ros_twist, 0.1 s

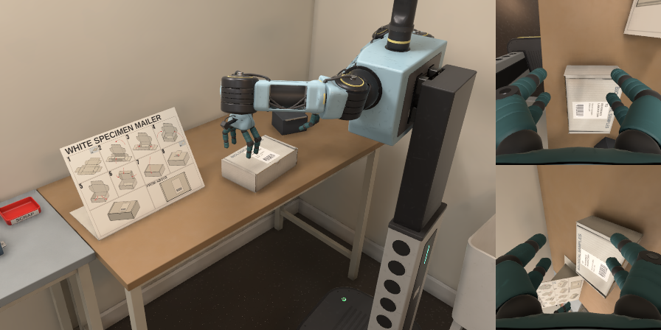R 429 -111 189, 71 15 -69, -69 0 -72, 80, tips 19 -48 131, 19 48 131, -19 48 131, -19 -48 131. L 442 206 188, 0 0 -100, 100 -4 0, 80, tips 19 48 131, 19 -47 131, -19 -48 131, -19 48 131. Base. Camera -428 1284 991, 52 -67 -53, -78 -62 1

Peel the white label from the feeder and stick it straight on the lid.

finished: true
